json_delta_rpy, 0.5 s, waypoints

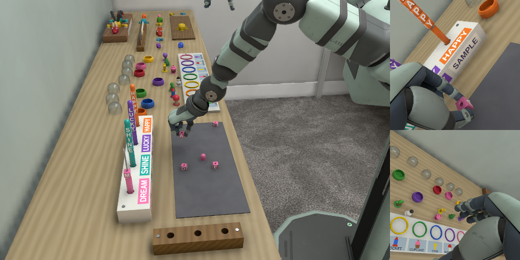R 546 -266 330, 0 0 -100, 97 -26 0, 81, tips 13 -10 103, 18 89 104, 3 90 105, -11 90 102. L 589 135 49, 1 -15 -99, -100 -7 0, 5, tips 13 -26 104, 13 -49 105, 6 -37 55, -8 -35 49. Base. Camera 361 940 600, 19 -82 -54, -98 -22 -1

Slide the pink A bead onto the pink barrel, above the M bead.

{"right": {"position": {"x": -0.2, "y": 0.8, "z": 0.2}, "rotation": {"roll": -0.1, "pitch": 0.0, "yaw": 0.0}}, "left": {"position": {"x": 19.6, "y": 85.1, "z": 77.2}, "rotation": {"roll": 0.1, "pitch": 0.1, "yaw": 5.7}, "grip": 0.00, "thumb": {"thumb_x": 0.9, "thumb_y": -6.9, "thumb_z": -1.8}, "index": {"index_x": 1.0, "index_y": 6.4, "index_z": -2.6}, "middle": {"middle_x": 0.0, "middle_y": 0.0, "middle_z": -0.9}, "ring": {"ring_x": 0.0, "ring_y": -1.0, "ring_z": -0.9}}, "base": {"forward": 0.1, "left": -0.1, "turn_left": 0.0}}
